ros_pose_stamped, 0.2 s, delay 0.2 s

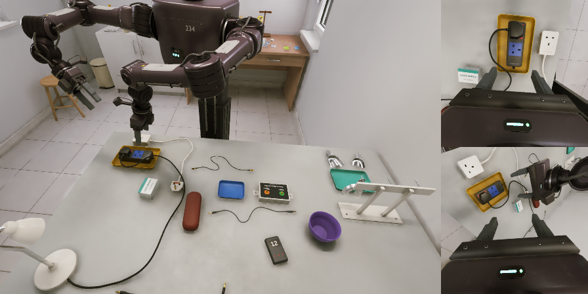R 404 -263 311, -1 63 -78, 0 78 63, 75. L 349 -120 165, 7 -21 -98, -95 -32 0, 76. Base. Camera 820 463 745, -65 -30 -70, -43 90 1
right_pose: {position: {x: 0.4037, y: -0.2627, z: 0.3112}, orientation: {x: -0.001, y: -0.942, z: -0.335, w: 0.004}}
right_gripper: {position: 0.0754}
left_pose: {position: {x: 0.3492, y: -0.1197, z: 0.1653}, orientation: {x: 0.808, y: -0.578, z: 0.091, w: 0.063}}
left_gripper: {position: 0.0756}
base: {forward: 0.0000, left: 0.0000, turn_left: 0.000}

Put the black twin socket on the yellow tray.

right_pose: {position: {x: 0.4040, y: -0.2628, z: 0.3111}, orientation: {x: -0.001, y: -0.942, z: -0.335, w: 0.003}}
left_pose: {position: {x: 0.3494, y: -0.1199, z: 0.1691}, orientation: {x: 0.808, y: -0.579, z: 0.089, w: 0.063}}
base: {forward: -0.0001, left: -0.0001, turn_left: 0.000}
